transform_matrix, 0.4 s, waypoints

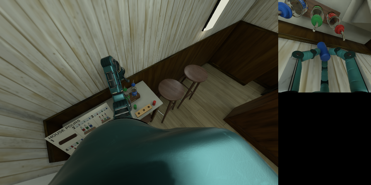R 597 -54 1117, 25 24 -94, -2 97 25, 27, tips 0 -23 152, 19 11 151, -19 11 151. Base. Camera 92 -28 1708, 47 -22 -85, -41 -91 0
matrix: -0.969 -0.018 0.246 0.597 0.044 0.969 0.244 -0.054 -0.243 0.247 -0.938 1.117; gripper: 0.027; thumb: 0.000 -0.023 0.152; index: 0.019 0.011 0.151; middle: -0.019 0.011 0.151
base: 0.000 0.000 0.000

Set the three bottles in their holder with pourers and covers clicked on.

matrix: -0.972 -0.226 0.059 0.582 -0.208 0.953 0.221 -0.123 -0.106 0.202 -0.974 1.145; gripper: 0.013; thumb: 0.000 -0.009 0.146; index: 0.000 0.001 0.141; middle: 0.000 0.002 0.142
